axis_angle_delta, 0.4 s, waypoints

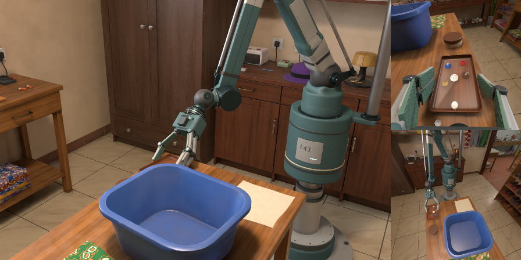R 757 -378 30, 80 -4 -60, -14 -98 -11, 120. Camera 1846 380 760, -79 -46 -41, -51 86 1

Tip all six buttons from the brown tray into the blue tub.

position: 0.0 0.0 0.8; rotation: 0.32 -0.57 -0.76 0.5; gripper: 11.0
